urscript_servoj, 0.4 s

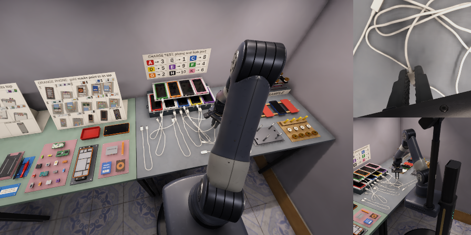R joints 25 44 98 0 38 35, 438 -173 50, 0 0 -100, 86 51 0, 11. Torso joints 567. Base. Head -11 52. Camera 15 139 735, 60 -12 -79, -19 -98 0
servoj([0.4302, 0.7636, 1.7087, -0.0013, 0.6714, 0.6071])
rq_move(229)
set_torso([0.567])
set_base([0.000, 0.000, 0.0000])
set_head([-0.1898, 0.9088])

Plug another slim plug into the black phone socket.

servoj([0.4142, 0.6297, 1.6703, -0.0022, 0.8468, 0.4801])
rq_move(255)
set_base([0.000, 0.000, 0.0002])
set_head([-0.1909, 0.9083])
